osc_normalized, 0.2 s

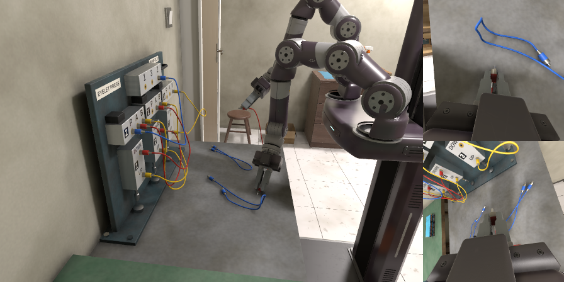R 450 -116 231, 64 38 -67, -1 -86 -50, 13. L 379 151 18, 23 61 -76, 93 -36 0, 13. Base. Camera 429 1015 592, 13 -90 -42, -99 -14 0

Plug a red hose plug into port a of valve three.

[0.000, 0.000, 0.000, 0.000, 0.000, 0.000, 1.00, 0.005, 0.000, -0.001, 0.008, 0.003, 0.001, 1.00, 0.000, 0.000, 0.000]
